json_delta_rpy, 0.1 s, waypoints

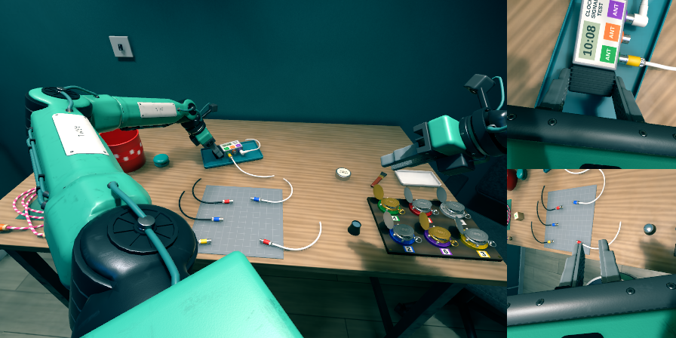R 527 241 296, -12 66 -74, 84 -33 -43, 18. L 422 819 34, 47 -6 -88, -12 -99 0, 51. Camera 102 76 580, 43 65 -63, 83 -55 0

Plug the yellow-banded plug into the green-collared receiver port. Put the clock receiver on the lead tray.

{"right": {"position": {"x": -0.9, "y": 0.0, "z": 0.3}, "rotation": {"roll": 0.0, "pitch": -0.2, "yaw": -0.1}}, "left": {"position": {"x": -0.2, "y": -0.3, "z": -3.1}, "rotation": {"roll": 0.2, "pitch": -0.4, "yaw": -0.6}, "grip": 0.33}}
